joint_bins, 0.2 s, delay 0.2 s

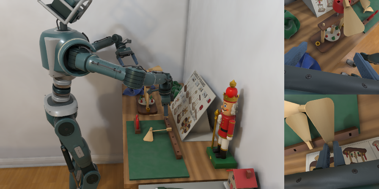R joints 79 58 -98 94 78 -70 -117, 485 -327 105, 9 -3 -100, 41 91 1, 10. L joints 44 51 -36 111 88 -75 -28, 466 153 257, 21 -64 -74, -95 -32 0, 110. Torso joints 486. Base. Camera -176 -1421 773, 39 83 -40, 91 -42 1

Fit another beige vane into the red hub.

140 127 137 141 134 106 164 0 128 128 128 128 128 128 128 255 128 128 128 128
